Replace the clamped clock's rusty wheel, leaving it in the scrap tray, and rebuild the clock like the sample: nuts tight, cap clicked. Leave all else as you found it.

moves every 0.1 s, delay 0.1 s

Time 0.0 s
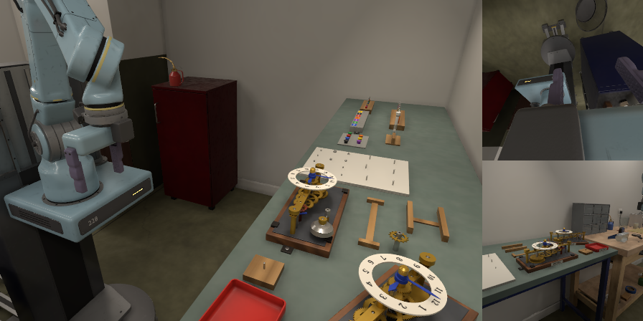C523 R444564384500600500457500410072e396476438

hold
B505500500
B518500500
B534500500
B544499500
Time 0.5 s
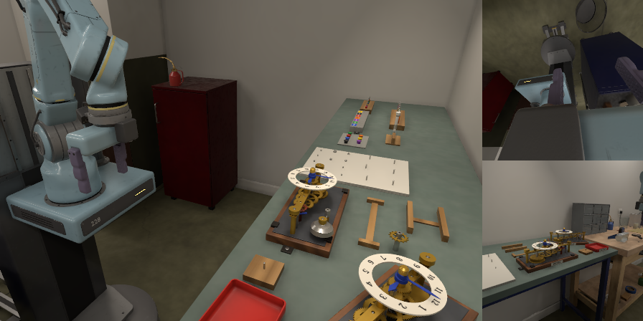C523 R448564382500600500457500410072e399476437

B546499500
B538500500
B519500500
hold
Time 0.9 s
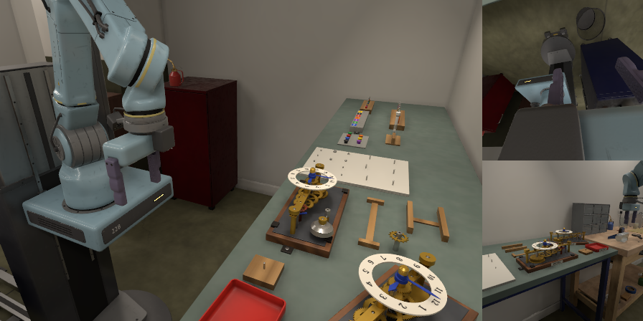C523 R465565374500600501457500410072e415476429

hold
hold
hold
hold
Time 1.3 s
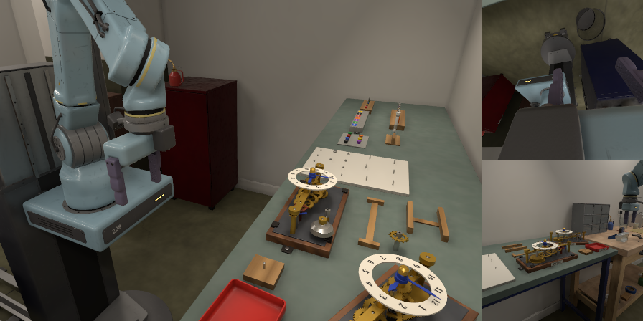C523 R464565374500600500457500410072e416476428

hold
hold
R507501505
R516503511
R529506519
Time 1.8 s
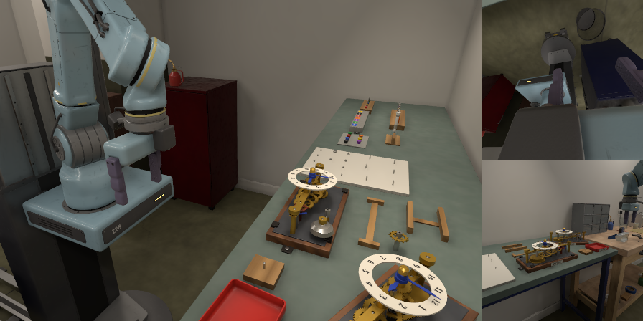C523 R465565375500600500457500410072e416476429

R539508526
R545508531
R545508532500500500460
R546509532500500500460
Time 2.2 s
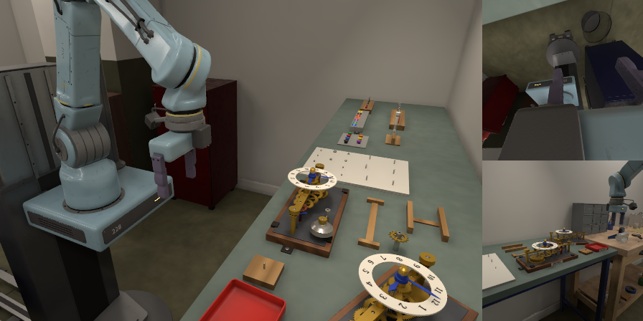C523 R480568385500600500457500410072e423478429

R546509532500500500460
R546508531
R547508532
R547509532500501499500
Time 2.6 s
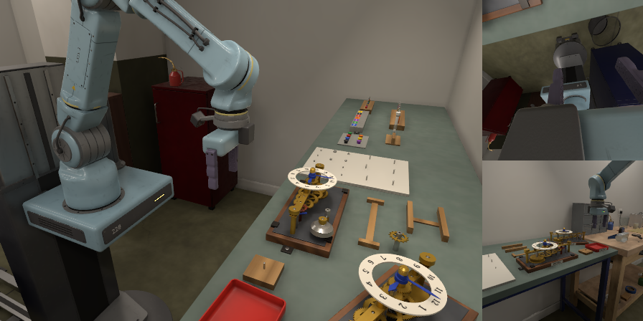C523 R500571399499600500457500410072e435482430

R545509531500501499460
R545509531500500500465
R546509531
R546509532
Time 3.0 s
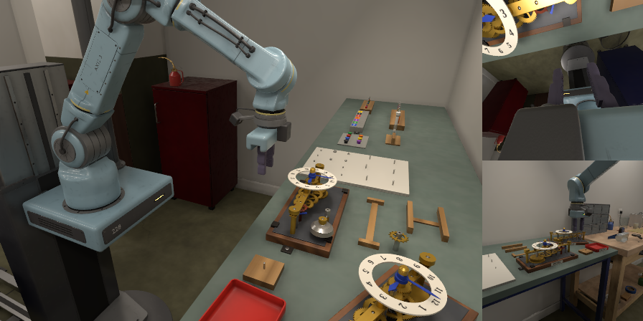C523 R520575413499600500456500410027e449489432

R545508532
R545508531
R543508529500500499500
R533507523
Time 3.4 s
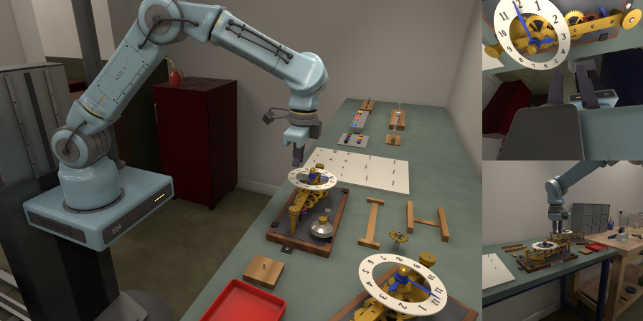C523 R540579426499600500456500410020e464500437

R520504514
R509501506
hold
hold
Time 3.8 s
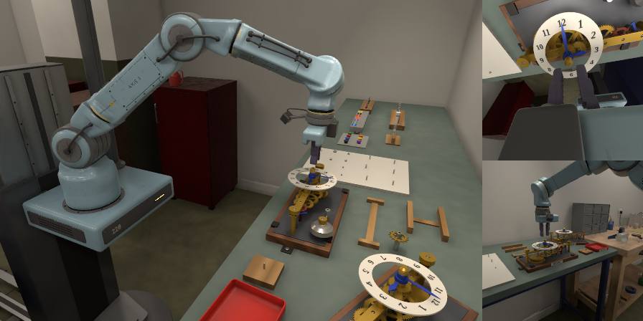C523 R550581433500600500456500410020e472507440

hold
hold
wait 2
R499505500499501500500
R498510500
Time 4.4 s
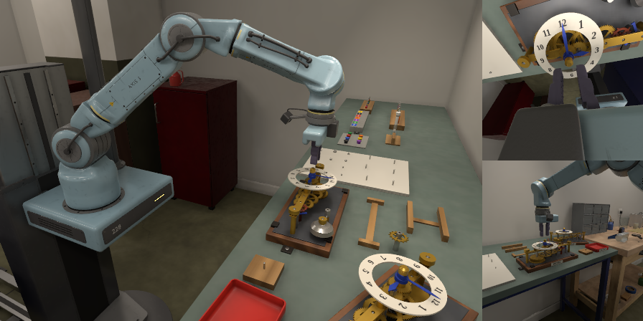C523 R550581433500600500456500410020e472507440

R498514501
R499515500
R499512499
R499506497
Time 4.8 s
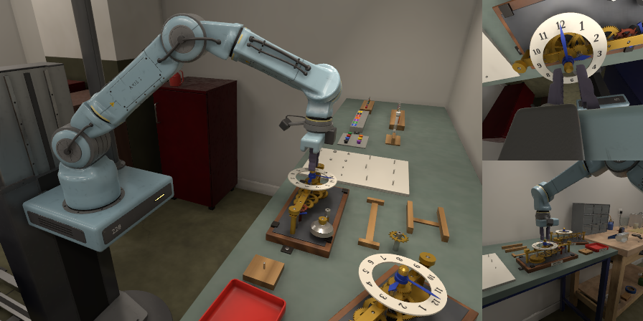C523 R549586433500600500455500411020e472508440

hold
R500500499
R500500499500500500480
hold
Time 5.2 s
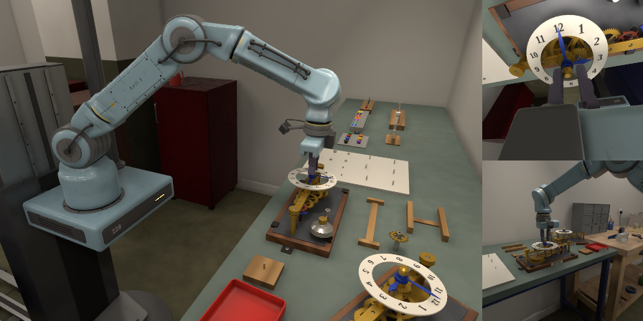C523 R549587433500600500455500411020e473508440

hold
hold
hold
hold
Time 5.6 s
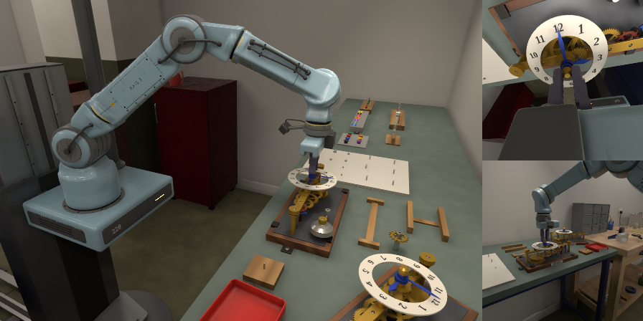C523 R549587433500600500455500411013e473508440

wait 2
R500497500
R500493500
R500490500
R500487500
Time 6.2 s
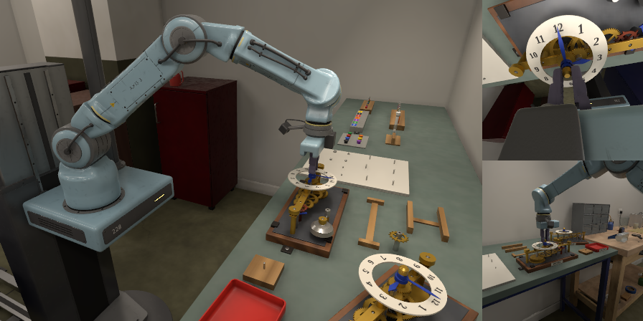C523 R549587433500600500455500411013e472508440

hold
R500498500
hold
hold
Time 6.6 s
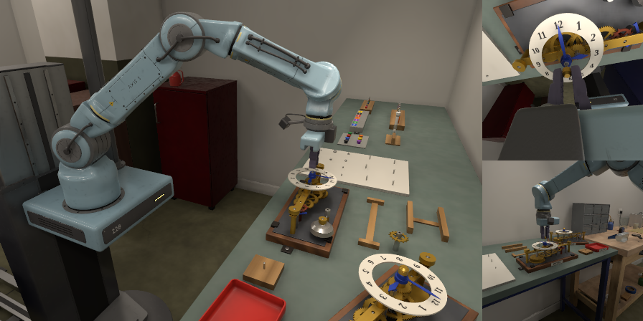C523 R549584433500600500455500411013e472507440

hold
hold
hold
R500501501
hold
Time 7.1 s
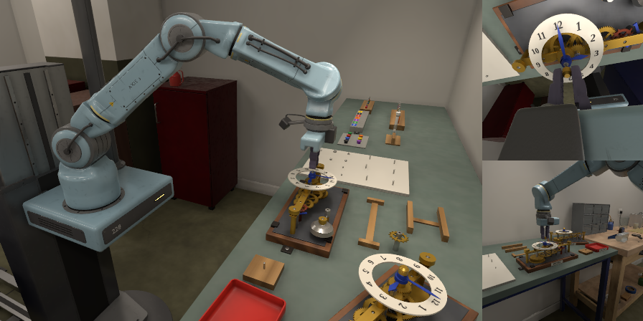C523 R549584433500600500455500411013e472507440

hold
hold
R500492500
R500483500
R499475500
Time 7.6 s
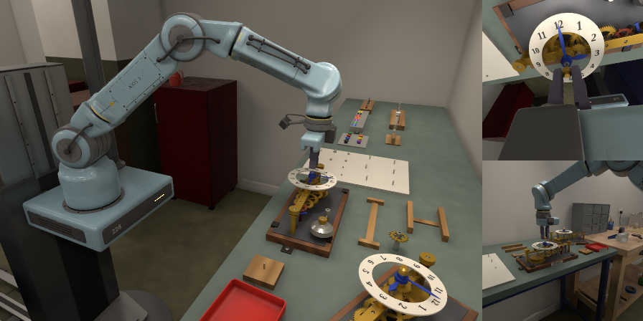C523 R549583433500600500455500411013e472507440

R499472498
R497481490
R494495480
R490508468
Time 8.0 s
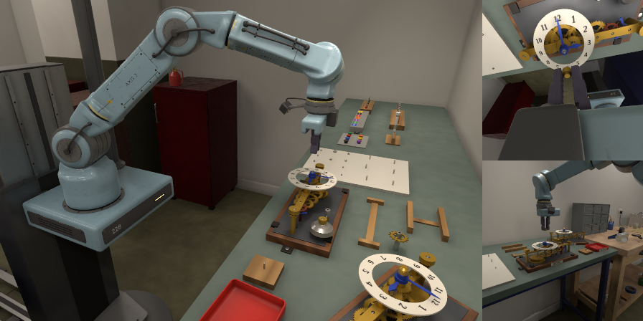C523 R548573431500600499455500411013e469504440

R486516459
R484521453
R484522451
R484522452
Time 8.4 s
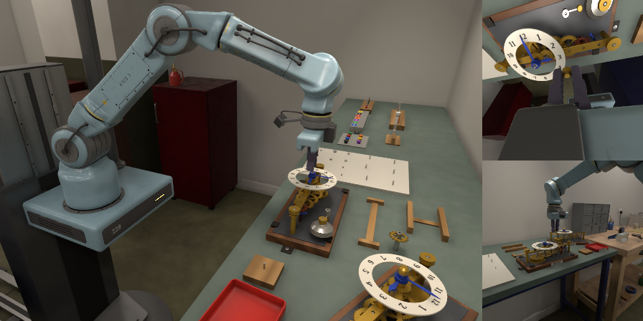C523 R543579414500600500455500411013e467503432

R484522452
R484524452
R485527454
R486530456
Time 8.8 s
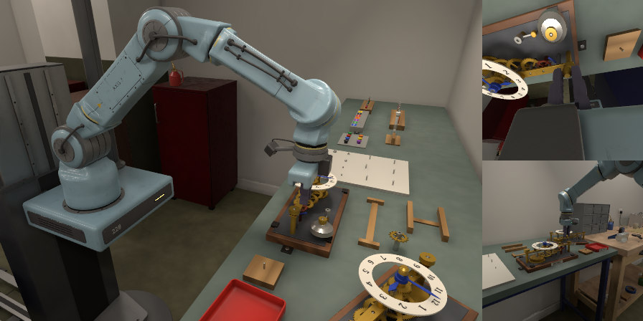C523 R536589394500600500455500411013e466506421

R487532458
R487533459
R487534461
R489530469
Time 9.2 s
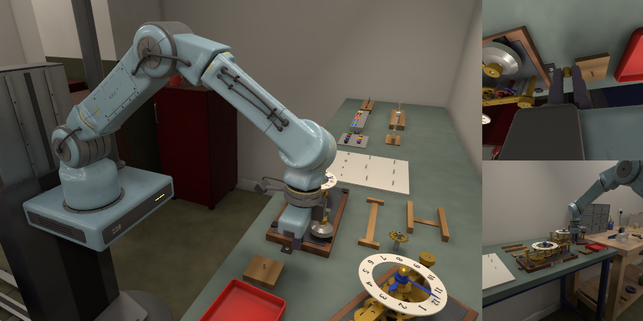C523 R530603375500600500455500411013e466513409

R493524480
R497517490
R499511496
R500504499
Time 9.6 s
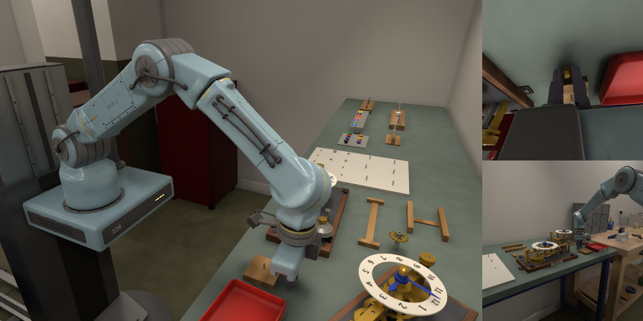C523 R527614365500600500455500411013e467520402

hold
hold
R500501500500500501510
R500501500500500501507
R500501501
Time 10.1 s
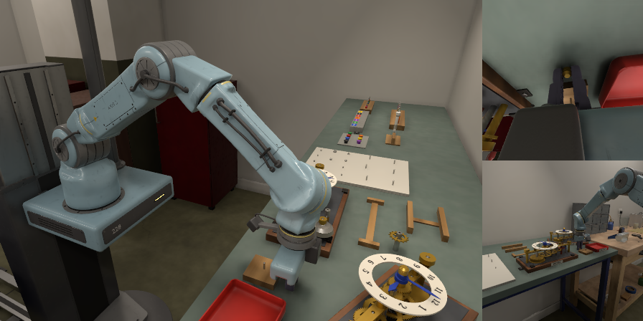C523 R527614365500600500455500411013e468520402

R500500501
R500497501
R501491502
R502483505
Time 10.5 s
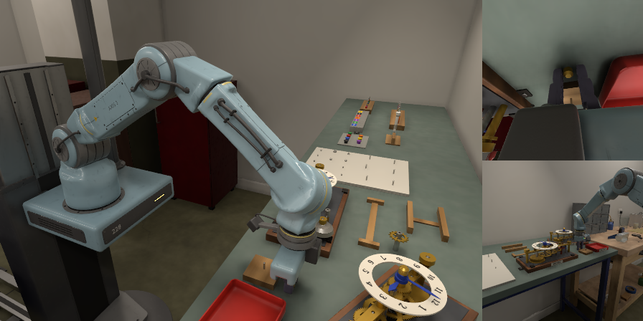C523 R527614365500600500455500411020e468520402

R504475510
R507471520
R510469533
R513469542
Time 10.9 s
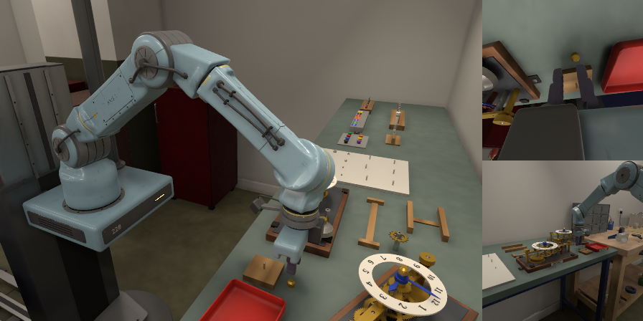C523 R528605370500600500455500411020e466515406

R515469545
R516473547500500500504
R517480549
R517486551
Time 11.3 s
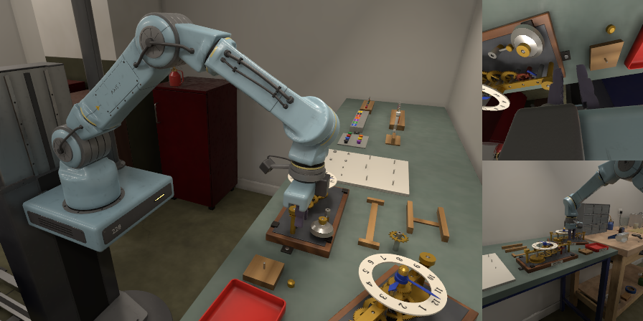C523 R535592389500600499455499411022e466507418

R517490552
R518492554
R518493554
R517495550
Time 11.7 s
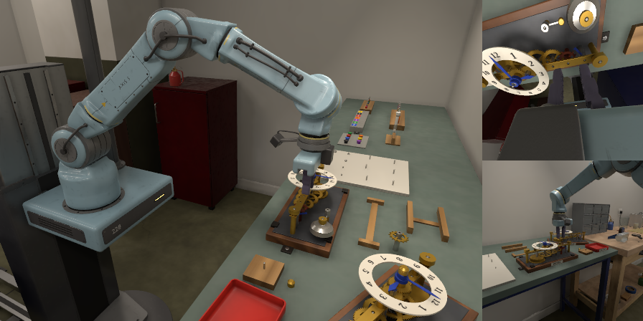C523 R542587412500600499455499411024e468506430

R515497547
R512504538
R507512522
R503514507500500499500
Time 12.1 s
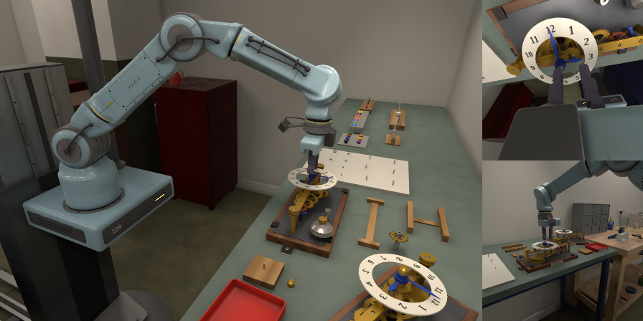C523 R549586432499600499455499411024e472508440

R500509499
R498503497
hold
hold
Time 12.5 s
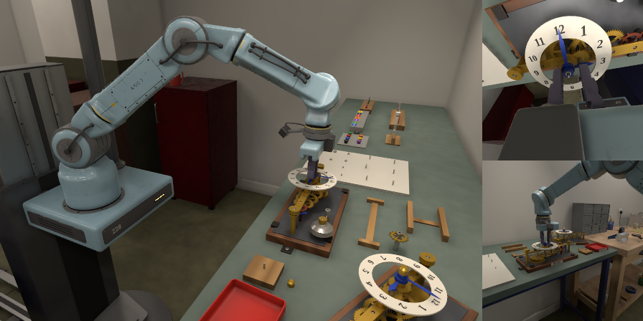C523 R549590433500600499455499411024e473509441

R500500500500500500476
hold
hold
hold
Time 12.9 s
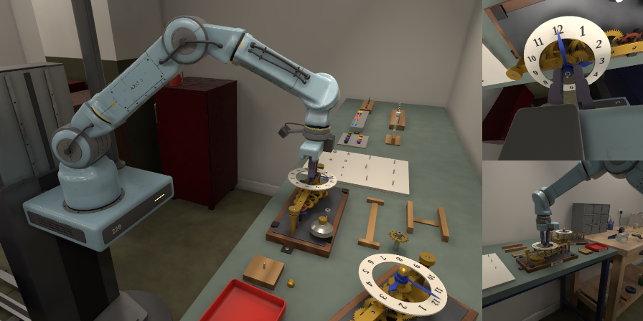C523 R549590433500600499455499411015e473509441

hold
hold
hold
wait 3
R500499499
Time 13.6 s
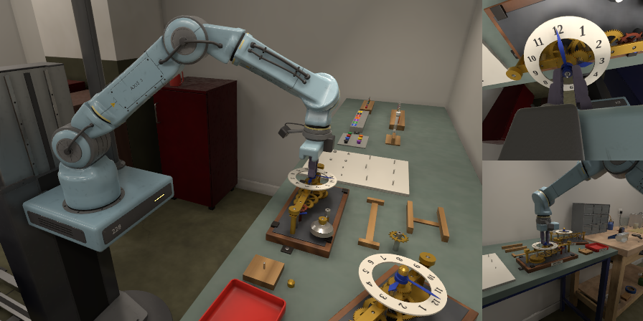C523 R549590433500600499455499411014e473509441

hold
hold
hold
hold
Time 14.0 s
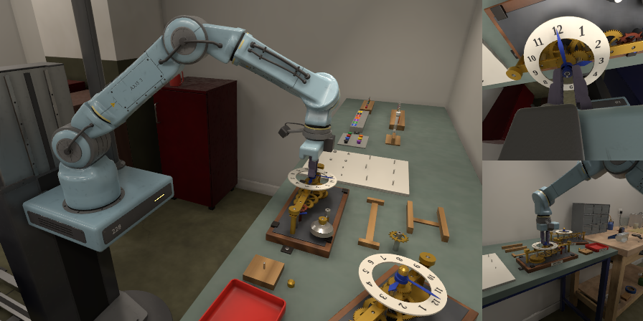C523 R549590433500600499455500411014e473509440

R500492500
R500484500
R500475500
R500474499500501500500
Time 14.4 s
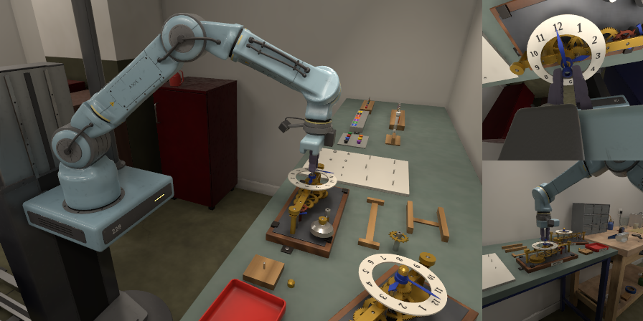C523 R549585433500600499455499411014e472508441

R498480491500505500500
R495490481500510500500
R493503468501517500500
R491513458501523500500
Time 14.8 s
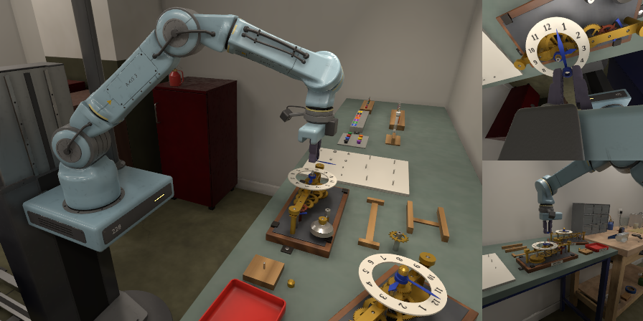C523 R548578427500600499446500416014e470505440

R489518452500527500500
R488518450500528500500
R488516451500527500500
R489517451500527500500
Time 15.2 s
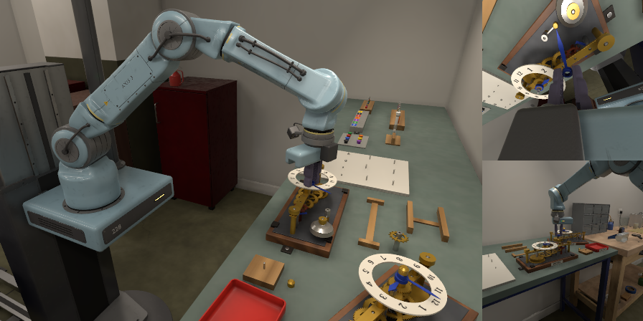C523 R543585407500600500417500444014e470507432

R489519451499527500500
R489521452499527500500
R489522453500526499500
R489523453500526499500
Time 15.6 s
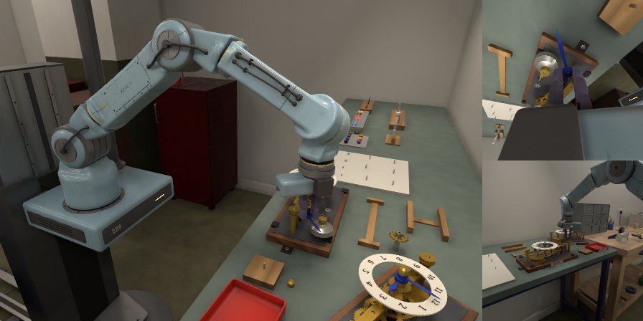C523 R538594386500600499402499481014e472511424

R489524452500526500500
R490524454500525500500
R489524453500526500500
R490523456500524499500
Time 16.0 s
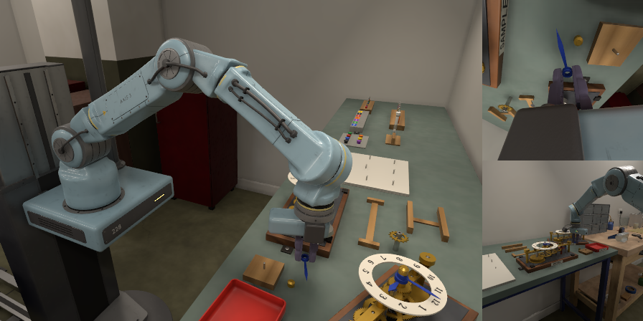C523 R533604365500600500402500520014e474520414

R492521467499518499500
R494519477499513500500
R498514489
R499509496500502500500
